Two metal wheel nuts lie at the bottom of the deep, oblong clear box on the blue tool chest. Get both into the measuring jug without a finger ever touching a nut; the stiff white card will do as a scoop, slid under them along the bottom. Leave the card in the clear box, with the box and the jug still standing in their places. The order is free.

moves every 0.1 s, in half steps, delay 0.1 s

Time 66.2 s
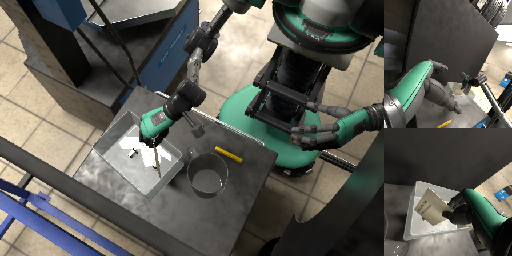C566 R465726339487598487409483463000t517545624i519555626m503552624r489544620l473551609e502727428 L562677336416538538551536578096t515512623i521394624m504394625r487393622l472396602e670728362

R478500505
R485498503i497483492m501492496
R500488503500498500500
R514476502500494500500
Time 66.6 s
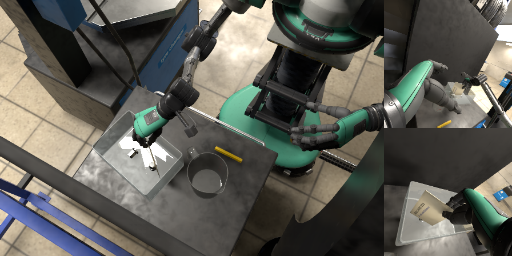C566 R461725340486598487409482463000t517544624i522554625m503554625r489545620l473551609e500726429 L562677336416538538551536578096t515512623i521394624m504394625r487393622l472396602e670728362

R519464503498476506500
R516460503494456513500
R509476508489446519500t496526487i498480491m501491496
R504500511485442521500t497530484i497478489m502490495r500499500
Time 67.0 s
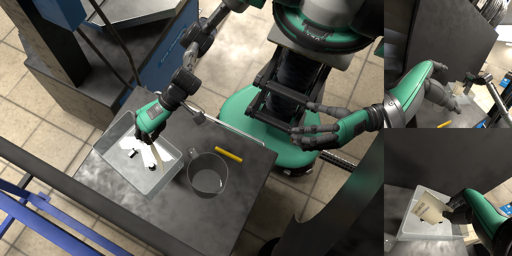C566 R464718340482597482420475445000t517544624i521554625m503554625r489545620l473551609e498726432 L562677336416538538551536578096t515512623i521394624m504394625r487393622l472396602e670728362

R500516513485442521500t498534481i498475487m502489495r500499499
R498518511485444521500t498536479i498474486m501489494e485490600
R498514509486454517500i497475486m500488493
R498512506490466512500t498535479
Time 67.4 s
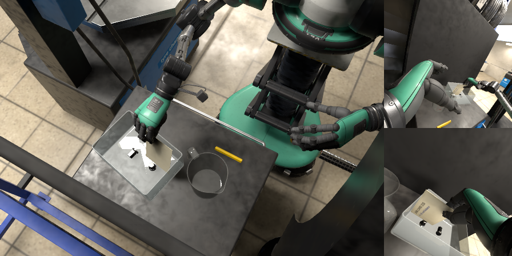C566 R464721342478591464453458423000t517545624i521554626m503553625r489543619l473551609e496726451 L562677336416538538551536578096t515512623i521394624m504394625r487393622l472396602e670728362

R499506502495482506500
Rm503490494
Rt498533481i498476487m503491495
R499500502498500499500t496525487i498480490m503492496r500501501
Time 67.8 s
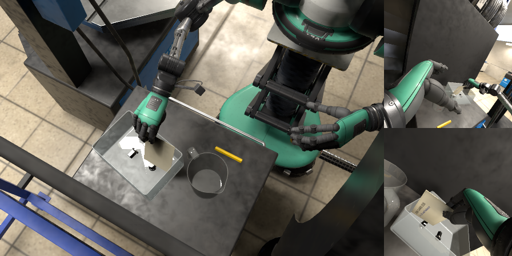C566 R464722342478589459464454419000t516544624i521554625m502553625r489543619l473551609e494724459 L562677336416538538551536578096t515512623i521394624m504394625r487393622l472396602e670728362

Rt495524488i498481491r500502501
hold
R501500498500502500500i498482492
R505496497501514498500i496484493
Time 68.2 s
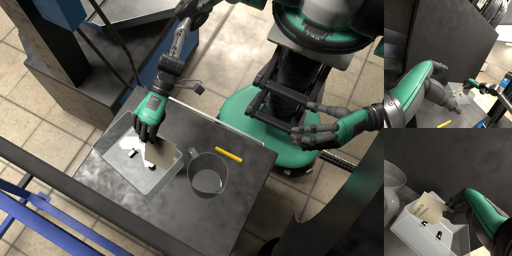C566 R464722342479588458463453419000t516544624i523553625m504554625r489545620l473551609e494724459 L562677336416538538551537578096t515512623i521394624m504394625r487393622l472396602e670728362

R508492494504528495500i498481491
R513486488505544494500t499526487i503475487m500490495
R517482483507558492500t500530484i501474486m501489494r500499499
R520480483507568492500t501534481i498476487m501488494r500498499
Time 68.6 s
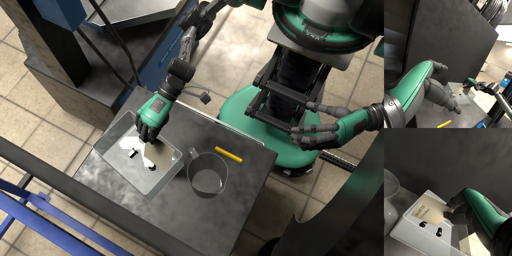C566 R465720340474590466444457429000t514544624i521553625m503554625r489545620l473551609e498728451 L562677336416538538551537578096t515512623i521394624m504394625r487393622l472396602e670728362

R517482483508570491500t502536479i498476487m501487493
R515486479506568490500i497477487
R514492475506566487500
R512502471507564485500
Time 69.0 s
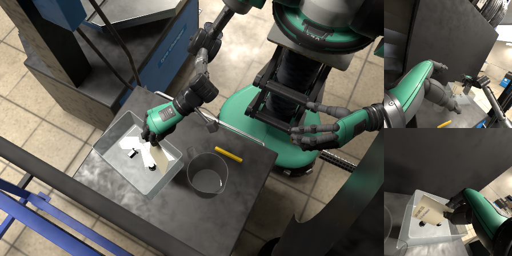C566 R468718337470594484413466463000t513544624i521553625m502554625r489544619l473551609e505729428 L562677336416538538551537578096t515512623i521394624m504394625r487393622l472396602e670728362

R508512470507556485500
R501530477503538490500
R490544487501520493500
R480538496501506498500
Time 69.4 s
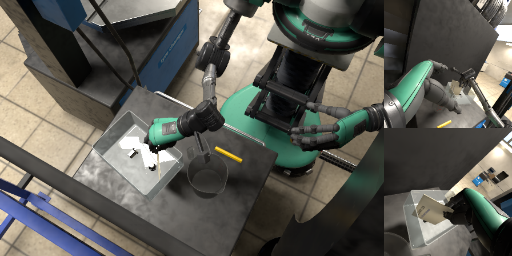C566 R469722332476597496403476494000t513544624i521553625m502554625r489543619l473551609e511724411 L562677335416538538551536578096t515512623i521394624m504394625r487393622l472396602e670728362

R472520499500500503500
R466506503499500507500t502529485i498480490m503488494
R466502503501500508500t501524489i498483492m503490495r500501501
R472500505499500507500t502524489
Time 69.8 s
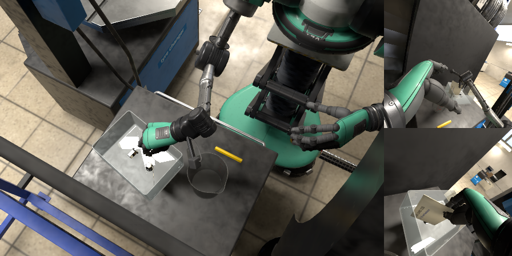C566 R463726332474596497404474496000t514544624i521553625m504554626r489543619l473551609e511724411 L562677336416538538551536578096t515512623i521394624m504394625r487393622l472396602e670728362

R482498503499500504500t501525488i499482491m500489494r500501501
R499492502500500500500e490496502
R513482500501496496500
R519468506500482497500
